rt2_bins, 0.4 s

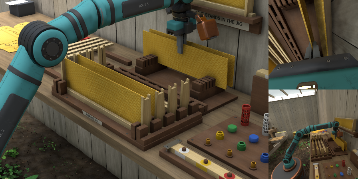R 919 -322 961, 3 -1 -100, 96 -29 3, 3. Base. Camera -499 -1037 1550, 76 50 -43, 54 -84 -2

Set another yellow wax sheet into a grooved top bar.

0 107 134 177 128 128 128 250 128 128 128
